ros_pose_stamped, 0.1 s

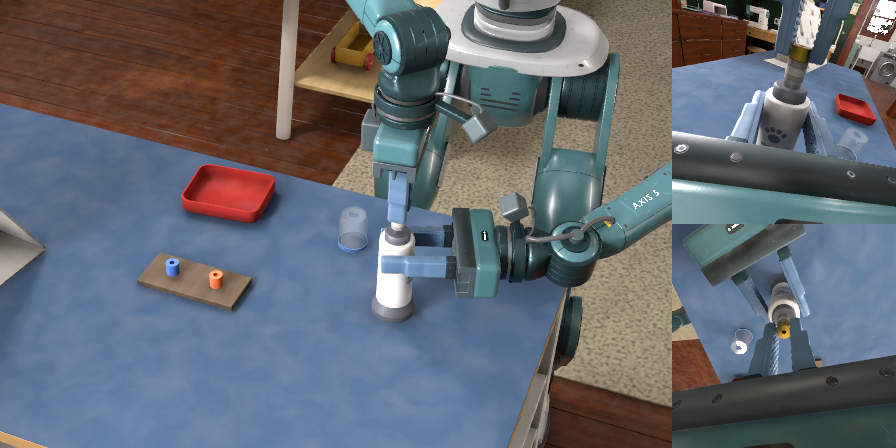R 577 -38 156, 0 0 -100, 100 4 0, 14. L 579 -44 91, 26 -97 0, -97 -26 0, 40. Camera 1569 158 913, -76 -21 -61, -27 96 2
right_pose: {position: {x: 0.5770, y: -0.0377, z: 0.1556}, orientation: {x: 0.693, y: 0.721, z: 0.000, w: 0.003}}
right_gripper: {position: 0.0140}
left_pose: {position: {x: 0.5788, y: -0.0443, z: 0.0908}, orientation: {x: 0.561, y: -0.433, z: 0.560, w: 0.430}}
left_gripper: {position: 0.0402}

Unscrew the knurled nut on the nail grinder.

right_pose: {position: {x: 0.5768, y: -0.0377, z: 0.1555}, orientation: {x: 0.506, y: 0.863, z: 0.001, w: 0.002}}
right_gripper: {position: 0.0000}
left_pose: {position: {x: 0.5788, y: -0.0446, z: 0.0909}, orientation: {x: 0.561, y: -0.432, z: 0.560, w: 0.429}}
left_gripper: {position: 0.0009}
